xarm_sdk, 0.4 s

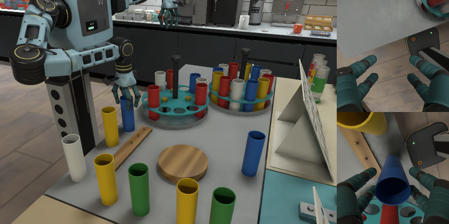R 357 -180 127, 0 0 -100, -92 40 0, 54, tips 18 -35 131, 19 35 131, -19 35 131, -19 -35 131. L 311 368 330, 0 0 -100, -35 -93 0, 55, tips 19 36 131, 19 -35 131, -19 -35 131, -19 35 131. Base. Camera 853 -936 593, -33 80 -50, 92 39 0
right.set_servo_cartesian([357.3, -180.1, 127.2, 179.8, -0.1, -113.6])
right.set_gripper_position(410)
right.move_thumb(18.4, -35.0, 131.2)
right.move_index(18.6, 35.1, 130.9)
right.move_middle(-18.6, 34.9, 131.1)
right.move_ring(-18.6, -34.9, 130.8)
left.set_servo_cartesian([311.0, 368.3, 330.4, 180.0, -0.2, -20.8])
left.set_gripper_position(415)
left.move_thumb(18.6, 35.6, 131.2)
left.move_index(18.6, -35.2, 131.4)
left.move_middle(-18.6, -35.3, 131.4)
left.move_ring(-18.6, 35.1, 130.8)
base.move(0.0, 0.0, 0.0)

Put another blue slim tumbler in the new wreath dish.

right.set_servo_cartesian([357.3, -180.0, 125.9, 179.9, 0.0, -113.6])
right.set_gripper_position(287)
right.move_thumb(18.4, -23.0, 131.2)
right.move_index(18.6, 23.1, 131.0)
right.move_middle(-18.6, 22.9, 131.1)
right.move_ring(-18.6, -22.9, 130.8)
left.set_servo_cartesian([310.9, 368.4, 330.4, 180.0, -0.2, -20.8])
left.move_thumb(18.6, 35.5, 131.2)
left.move_index(18.6, -35.1, 131.5)
left.move_middle(-18.6, -35.2, 131.5)
left.move_ring(-18.6, 35.3, 131.5)
base.move(0.0, -0.1, 0.0)
